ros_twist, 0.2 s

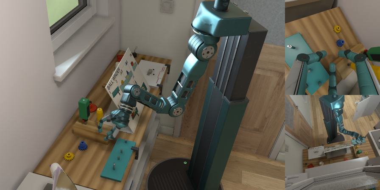R 538 72 924, 59 -6 -81, -2 -100 6, 37, tips 0 -27 152, 23 14 153, -23 13 153. Base. Camera 692 1079 1927, -24 -76 -60, -96 26 6

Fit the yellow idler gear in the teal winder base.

twist: {linear: {x: 0.037, y: 0.004, z: -0.012}, angular: {x: 0.00, y: 0.00, z: 0.00}}
gripper: {position: 0.038}
thumb: {thumb_x: 0.000, thumb_y: 0.000, thumb_z: 0.000}
index: {index_x: 0.000, index_y: 0.000, index_z: 0.000}
middle: {middle_x: 0.000, middle_y: 0.000, middle_z: 0.000}
cmd_vel: {linear: {x: 0.001, y: 0.000}, angular: {z: 0.00}}
